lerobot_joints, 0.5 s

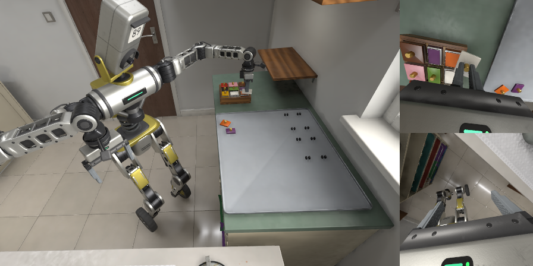R joints 130 65 -106 126 -64 98 -120, 319 -244 243, 0 0 -100, 0 -100 0, 110. L joints 98 102 -96 88 88 -91 24, 284 610 107, 1 1 -100, 62 -79 0, 13. Torso joints 411. Base. Camera 839 -335 753, -54 51 -67, 74 67 -8
{"right_j1.pos": 130.4, "right_j2.pos": 64.7, "right_j3.pos": -105.5, "right_j4.pos": 125.8, "right_j5.pos": -63.9, "right_j6.pos": 97.5, "right_j7.pos": -119.5, "right_grip.pos": 100, "left_j1.pos": 97.9, "left_j2.pos": 102.0, "left_j3.pos": -95.8, "left_j4.pos": 87.6, "left_j5.pos": 88.0, "left_j6.pos": -91.3, "left_j7.pos": 23.8, "left_grip.pos": 12, "t1.pos": 411.3, "forward.pos": 0.0, "left.pos": 0.0, "turn_left.pos": 0.0}

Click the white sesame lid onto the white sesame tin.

{"right_j1.pos": 130.7, "right_j2.pos": 64.6, "right_j3.pos": -105.3, "right_j4.pos": 125.6, "right_j5.pos": -63.5, "right_j6.pos": 97.9, "right_j7.pos": -119.5, "right_grip.pos": 100, "left_j1.pos": 96.0, "left_j2.pos": 116.0, "left_j3.pos": -94.9, "left_j4.pos": 100.5, "left_j5.pos": 87.3, "left_j6.pos": -90.6, "left_j7.pos": 35.1, "left_grip.pos": 0, "t1.pos": 408.6, "forward.pos": 0.1, "left.pos": 0.0, "turn_left.pos": 0.0}
